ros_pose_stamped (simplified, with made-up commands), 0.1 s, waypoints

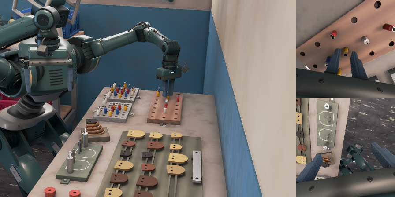R 397 -398 247, 0 0 -100, -71 -71 0, 110. L 475 279 54, -1 0 -100, -39 -92 0, 24. Base. Camera 1211 -1290 640, -44 83 -33, 88 48 4
right_pose: {position: {x: 0.3971, y: -0.3981, z: 0.2471}, orientation: {x: 0.924, y: -0.381, z: 0.000, w: 0.001}}
right_gripper: {position: 0.1100}
left_pose: {position: {x: 0.4753, y: 0.2792, z: 0.0538}, orientation: {x: 0.980, y: -0.197, z: -0.004, w: 0.000}}
left_gripper: {position: 0.0240}
base: {forward: 0.0000, left: 0.0000, turn_left: 0.000}

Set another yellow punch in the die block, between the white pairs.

right_pose: {position: {x: 0.3979, y: -0.3977, z: 0.2470}, orientation: {x: 0.924, y: -0.382, z: 0.000, w: 0.001}}
left_pose: {position: {x: 0.4753, y: 0.2792, z: 0.0448}, orientation: {x: 0.980, y: -0.198, z: -0.002, w: -0.001}}
base: {forward: 0.0004, left: -0.0004, turn_left: 0.000}
